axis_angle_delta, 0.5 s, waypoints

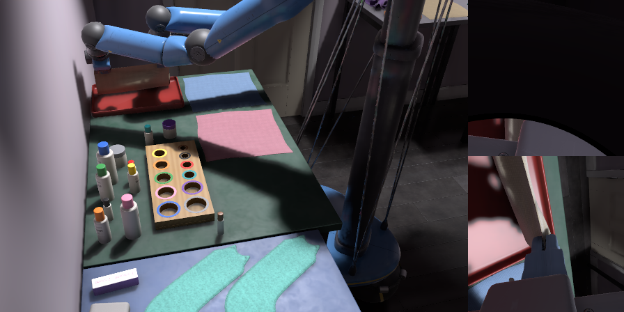R 617 83 906, 30 -41 -86, 51 -69 50, 2. L 765 198 905, 39 -52 -76, 45 -62 64, 2. Base. Camera -160 1284 1565, 31 -74 -60, -92 -39 1

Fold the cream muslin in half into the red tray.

right position: -1.5 1.9 -2.3; rotation: 0.38 -0.17 -0.91 0.1; gripper: 0.0
left position: -1.4 1.9 -2.3; rotation: -0.01 -0.86 -0.50 0.1; gripper: 0.1
base: 0.0 0.0 0.0
